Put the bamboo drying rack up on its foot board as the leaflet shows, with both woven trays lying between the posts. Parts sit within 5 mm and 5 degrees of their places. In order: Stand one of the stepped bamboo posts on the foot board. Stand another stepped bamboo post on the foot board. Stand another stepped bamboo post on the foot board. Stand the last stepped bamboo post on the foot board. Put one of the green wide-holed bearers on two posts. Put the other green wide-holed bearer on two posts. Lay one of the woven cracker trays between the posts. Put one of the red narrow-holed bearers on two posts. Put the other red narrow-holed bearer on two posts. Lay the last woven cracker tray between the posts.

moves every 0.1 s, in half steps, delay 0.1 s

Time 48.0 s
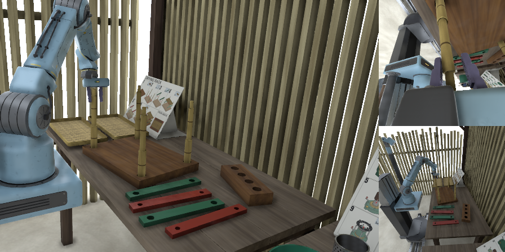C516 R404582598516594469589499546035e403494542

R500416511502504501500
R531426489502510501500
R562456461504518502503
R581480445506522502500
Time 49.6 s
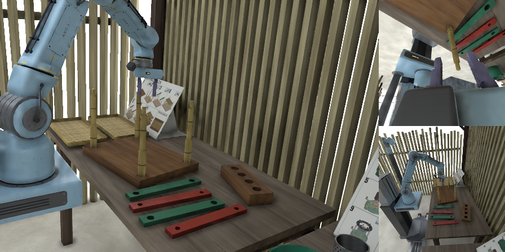C516 R467567555497598483599500484048e425476507

R581532445507528499500
R572556452507528499500
R559574462508528497500
R542590472506528496500
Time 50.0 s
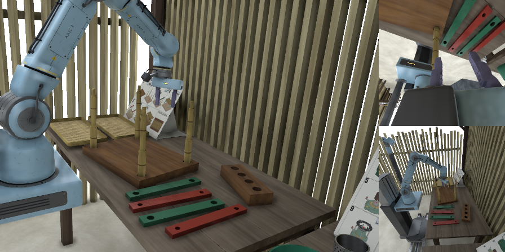C516 R482576545496599488594500466048e435480506

R529600482506526496500
R521606487506524496500
R518606488506524496500
R518606488506524496500
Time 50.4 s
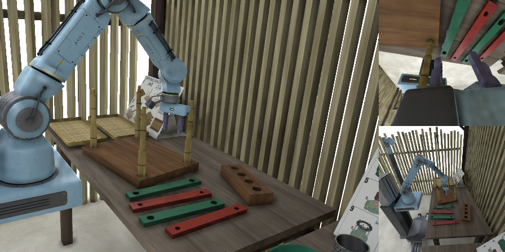C516 R488598541496600494586500449048e446489512

R520606489506524496500
R519602491506522496500
R517598490506522496500
R513578490504518495500
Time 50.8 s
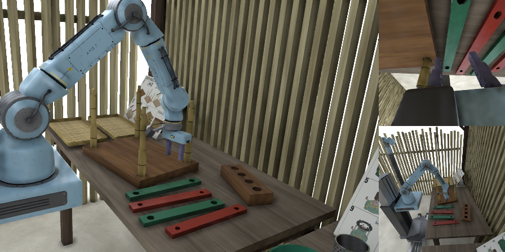C516 R492621538498600498576500434048e458502517

R509552493502512496500
R504526495501506498500
R503508499
hold
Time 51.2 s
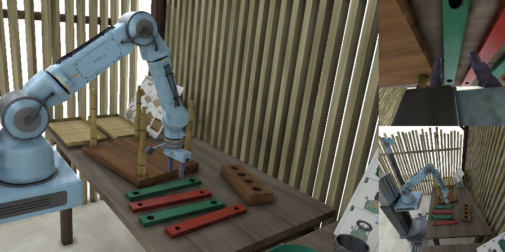C516 R494631537500600500570500429048e462507518

hold
hold
hold
R500514500500506500500
R500530500500514500500
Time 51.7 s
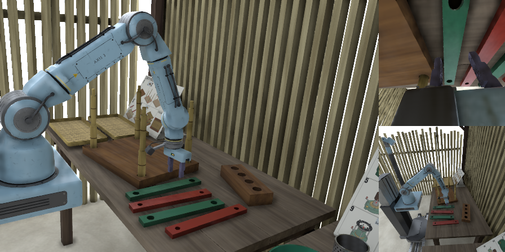C516 R494632537500600500569500428048e462507519

R500544500500518500500
R500548500501520498500
R500542500501516498500
R500530500500512500500
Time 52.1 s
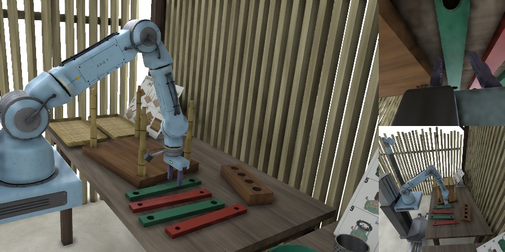C516 R494641537501600500559499420048e466515522

R498516499
hold
hold
R500500500500500500460
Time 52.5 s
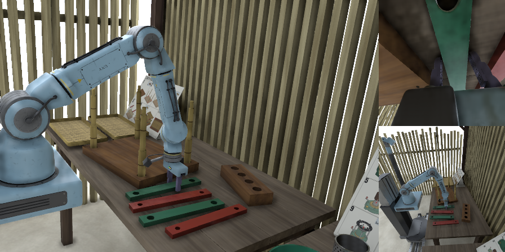C516 R494644537501600500557499418048e466516523

R500500500500500500460
R500500500500500500460
R500500500500500500460
hold
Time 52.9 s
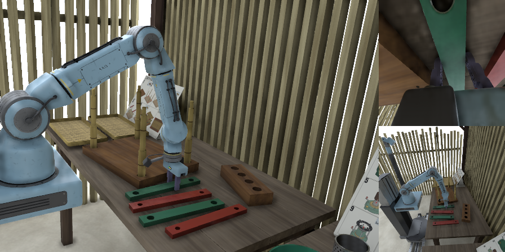C516 R494644537501600500557499418040e466516523

hold
hold
hold
R500480500
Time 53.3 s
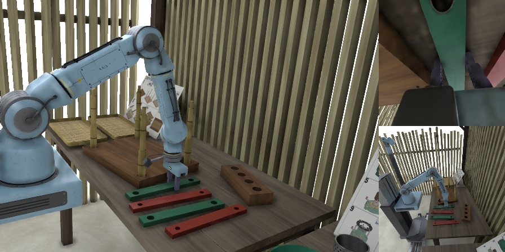C516 R494644537501600500557499418039e466516523

R500456500
R500430500
R501410503500498500500
R500396504500496500500
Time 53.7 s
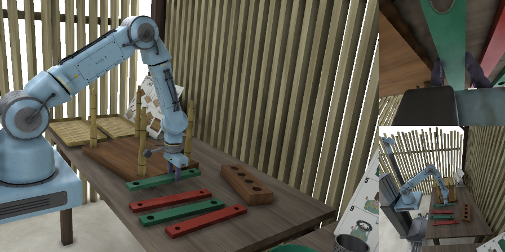C516 R494629537501600500557500418039e460505519

R498396506499496502500
R499396508499494502500
R501392509500494500500
R500392506500496500500
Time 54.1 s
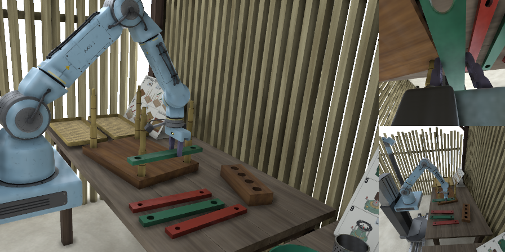C516 R494606539501600500560500420039e448491513

R500394506500496500500
R500396506500494500500
R499394508
R498394514499496502500
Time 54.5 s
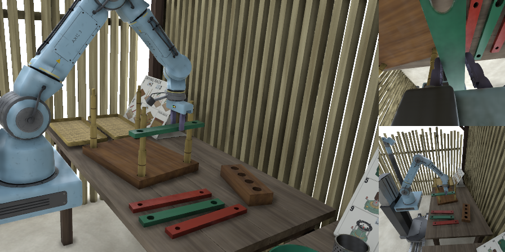C516 R493582540501600500562500422039e437481506

R498402525497494501500
R495424552500492500500
R490450580500494500500
R490476598500494500500
